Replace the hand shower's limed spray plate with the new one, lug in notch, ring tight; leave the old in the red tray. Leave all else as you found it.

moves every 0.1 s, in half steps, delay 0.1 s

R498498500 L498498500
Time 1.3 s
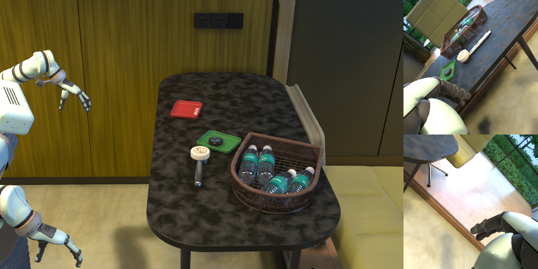C528 R414718490500600500600500497080t513490603i518589604m503590605e343707444 L383710686500600500400500504080t513510603i518411604m503410605e299705706

R496492500 L496492500
R494480500500500498500e488474502 L494482500500500498500e492476498
R494468500e478450504 L494472500e486456498
R492458498e472430503 L492460500e486444502
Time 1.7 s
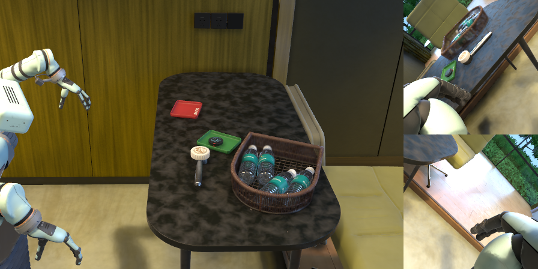C528 R414716490501600500600499497080t513490603i518589604m503590605e342705444 L383708686501600500400501504080t513510603i518411604m503410605e298703706

R492454500e472420507 L494454500e492438504
R496448500500500498500e472412509 L498446500500500498500e496438506
R498450500e472410511 L500450500e498442508
R498454500e470404513 L498456500e498444508
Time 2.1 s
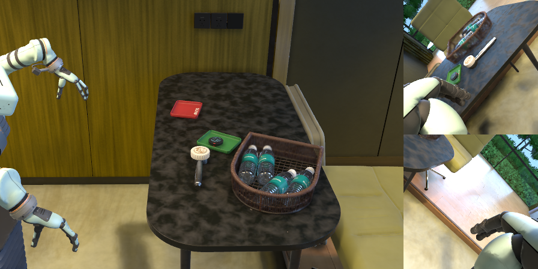C528 R413705490501600500600499497080t513490603i518589604m503590605e336688446 L382697686502600500400502504080t513510603i518411604m503410605e296690706

R496456500e468396517 L498456500e498446508
R496458498e466390523 L498458500e500448508
R496458498e465384529 L498458500e500448508
R496458498e471384533 L498458500e500448508
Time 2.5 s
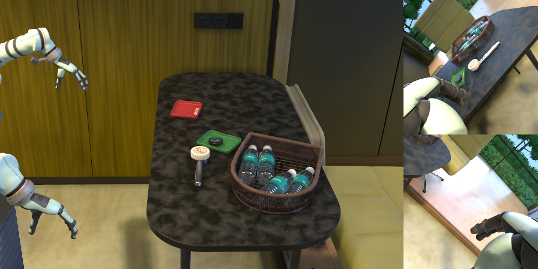C528 R413696490501600500600499497080t513490603i518589604m503590605e329665449 L381688686501600500400501504080t513510603i518411604m503410605e294678707

R498452498e477386538 L498454500e502446506
R498456498e485400534 L500456500e502450506
R498460500e491414530 L500458498e502452506
R500460500e496422526 L500456498e502452506
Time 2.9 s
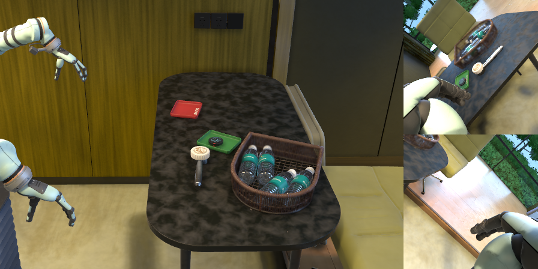C528 R413686490501600500600499497080t513490603i518589604m503590605e323641457 L382679686501600500400501504080t513510603i518411604m503410605e294667709

R500458498e498428524 L498458498e502454506
R498456498e498432522 L498458500e504454506
R498458500500500500500e500434522 L498456500500500500500e504454504
R500460500e502438520 L500458500e504454504
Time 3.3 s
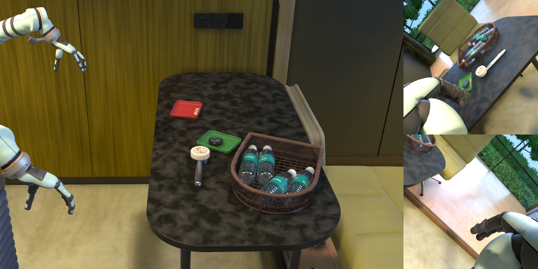C528 R413676490501600500600499497080t513490603i518589604m503590605e322621463 L382669686501600500400501504080t513510603i518411604m503410605e294654710

R500462498e502442518 L500460500e504458504
R500462498e502444516 L500460498e506458504
R500466500500500500500e504446516 L500464498500500502500e504458504
R498472500e506448516 L500472498e502462504
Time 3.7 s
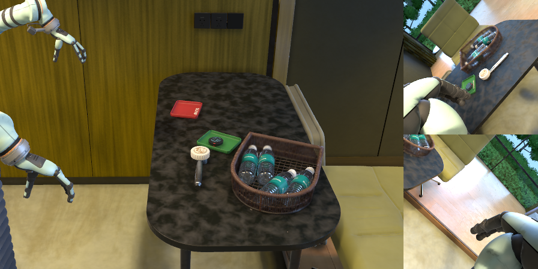C528 R414669490501600500600499497080t513490603i518589604m503590605e322612466 L382662686501600500400501504080t513510603i518411604m503410605e295647711

R500482498e506466510 L500480498
R500492498500500500500e506486506 L500490498e506496502
hold
hold
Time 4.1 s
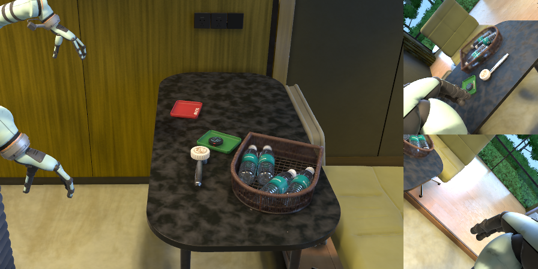C528 R414667490500600499600500497080t513490603i518589604m503590605e323604468 L383659686500600500400500504080t513510603i518411604m503410605e295642712

hold
hold
hold
B503503499
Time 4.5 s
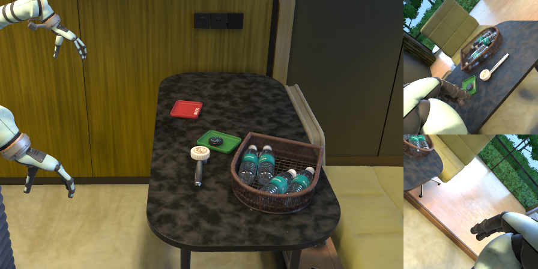C528 R414667490500600500600500497080t513490603i518589604m503590605e323604468 L383659686500600500400500504080t513510603i518411604m503410605e296643712

L498496500 B510509496
B518516493
B525522490
B531528487
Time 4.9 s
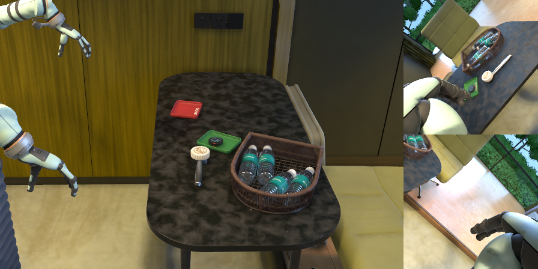C528 R419667493501600500600499495080t513490603i518589604m503590605e328604474 L391658689500600500400500506080t513510603i518411604m503410605e306643718

B537533485
B542537484
B546540482
B549542480
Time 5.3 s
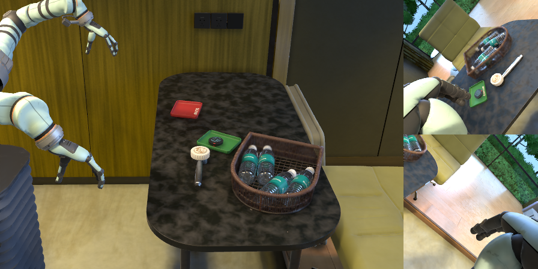C528 R432667501500600500600500491080t513490603i518589604m503590605e338604484 L412659699500600500400500510080t513510603i518411604m503410605e324643728

B550543480
B551544480
B550543480
B547542481
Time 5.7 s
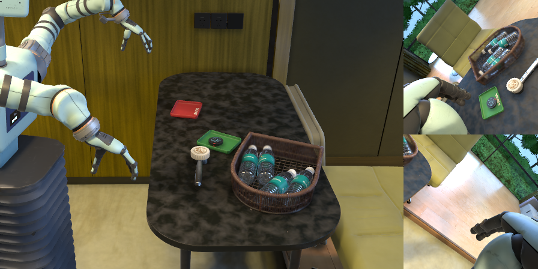C528 R450667511500600499599500484080t513490603i518589604m503590605e355604499 L443659709500600500401500516080t513510603i518411604m503410605e356642744

B544539482
B540535484
B535530486
B529525489
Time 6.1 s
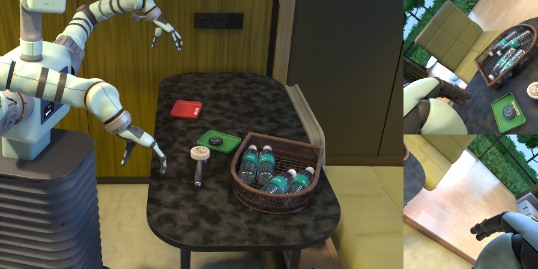C528 R468667520500600499598500479080t513490603i518589604m503590605e373604514 L472659718500600499402500522080t513510603i518411604m503410605e390643759

B522520491
B514513494
B507506497
hold
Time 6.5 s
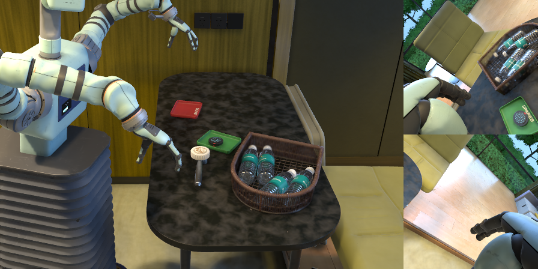C528 R474667522500600499597500477080t513490603i518589604m503590605e378604518 L482659720500600499403500524080t513510603i518411604m503410605e400643762

hold
hold
hold
hold
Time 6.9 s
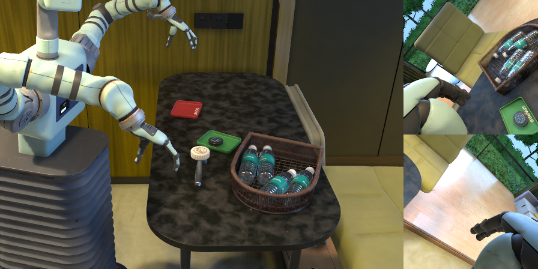C528 R473666521500600500597499477080t513490603i518589604m503590605e379604518 L481659719500600500403500524080t513510603i518411604m503410605e401643762

hold
hold
hold
hold
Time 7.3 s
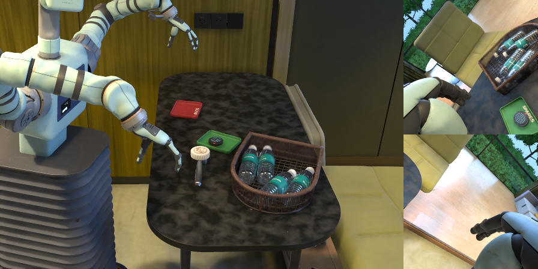C528 R474667522500600499597500477080t513490603i518589604m503590605e379604519 L482659720500600499403500524080t513510603i518411604m503410605e401643762

hold
L498498502
L498504512500502502500
L498510526502504502500e496520504
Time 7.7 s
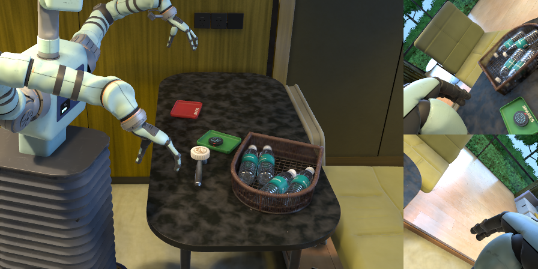C528 R473667522500600500597500477080t513490603i518589604m503590605e379604518 L482659720500600500403500524080t513510603i518411604m503410605e401643762

L495520540502506504500e496538506
L495532550500510508500e498550506
L497548552500516510500e504560504
L499564548498522510500e508574502
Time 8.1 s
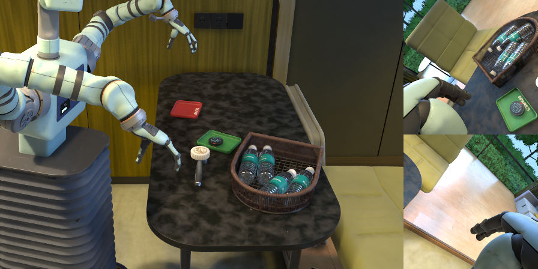C528 R473667522500600500597500477080t513490603i518589604m503590605e379604518 L481666730495600500405495530080t513510603i518411604m503410605e400650763

L501582536496532512500e520586494
L508596516494542512500e534596487
L518604490490554510500e550598477
L527608460488564508500e567594465
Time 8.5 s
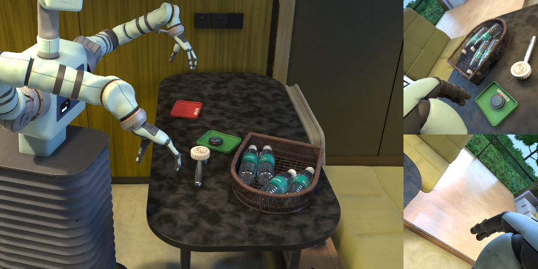C528 R473667522500600499597500477080t513490603i518589604m503590605e379604519 L482686736486599498417490556080t513510603i518411604m503410605e404669762

L533606429488574504500e583588451
L538594401488582500500e595578440
L540578379488586494500e601564430
L540560367490588488500e601548422
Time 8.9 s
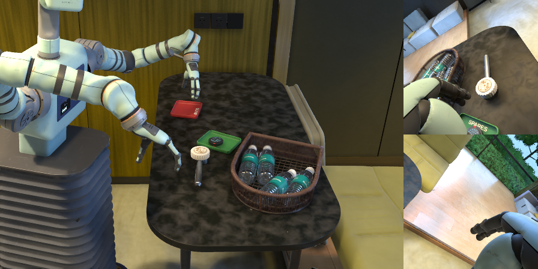C528 R473667522500600499597500477080t513490603i518589604m503590605e379604519 L490709719482598498463495593080t513510603i518411604m503410605e422688753

L534542367490586486500e597532418
L528526372492580484500
L520514386494570484500
L514504404496560486500
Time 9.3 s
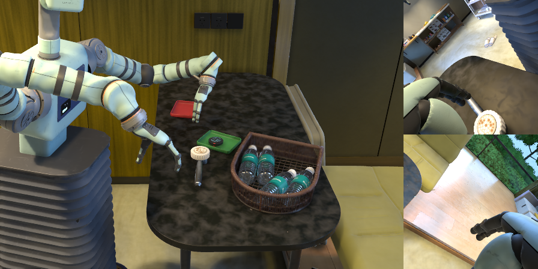C528 R474667522500600499597500477080t513490603i518589604m503590605e379604518 L499718690492600500525502597080t513510603i518411604m503410605e444696736

L509498428496546488500
L505498452498530492500
L500498476498516496500
L498496494
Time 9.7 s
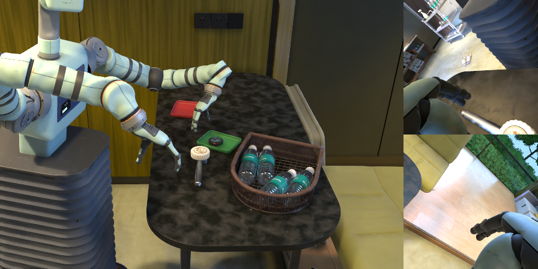C528 R473667521500600499597500477080t513490603i518589604m503590605e379604518 L502719676499600501554500584080t513510603i518411604m503410605e454695724

L498496500
hold
hold
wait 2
L496494500
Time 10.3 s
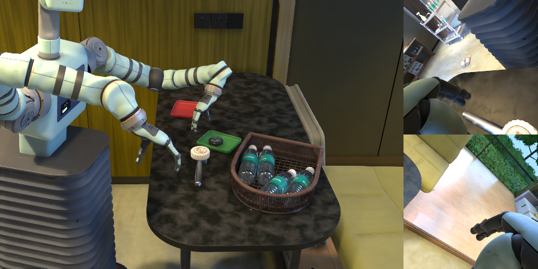C528 R473667522500600500597500477080t513490603i518589604m503590605e379604518 L502719676500600500555500584080t513510603i518411604m503410605e455695723

L496494502
hold
hold
hold
